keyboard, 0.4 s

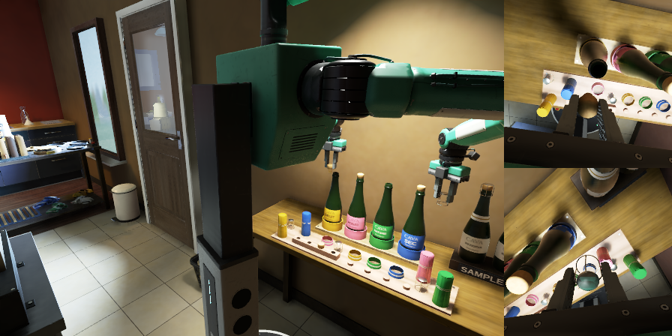R 665 405 915, 0 100 1, 37 1 -93, 36. L 347 372 1215, -1 100 0, 74 1 -68, 26. Base. Camera 700, -1 30 96, 100 2 0

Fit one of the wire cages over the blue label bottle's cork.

R> a11 r46 w48 q16 x3 L> d28 r14 w23 x26
